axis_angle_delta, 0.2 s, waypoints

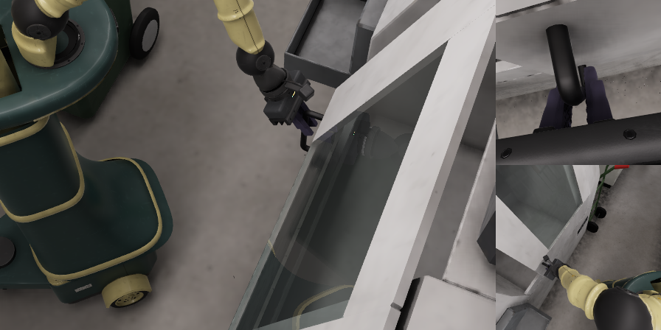R 510 -358 1028, 39 -40 -83, -72 -70 0, 14. Camera 83 -1139 2516, 16 44 -88, 93 -37 -2

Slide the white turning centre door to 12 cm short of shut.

position: 2.7 2.7 0.1; rotation: 0.02 -0.07 1.00 1.1; gripper: 0.0
